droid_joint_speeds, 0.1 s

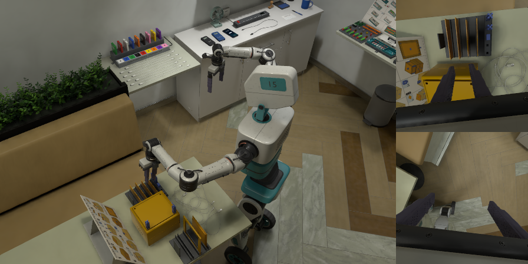R joints 125 40 -110 82 -65 98 -142, 501 -259 393, 0 0 -100, 0 -100 0, 128. L joints 107 68 -110 92 -92 87 6, 476 463 225, 5 15 -99, -30 -94 -15, 34. Torso joints 391. Base. Camera -399 1376 1906, 37 -59 -72, -84 -55 2

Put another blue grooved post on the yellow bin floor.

[0.00, 0.00, 0.00, 0.00, 0.00, 0.00, 0.00, 0.00, -0.48, -0.58, 0.03, -0.38, 0.18, -0.37, 0.07, 0.73, 0.000, 0.000, 0.000, 0.00]
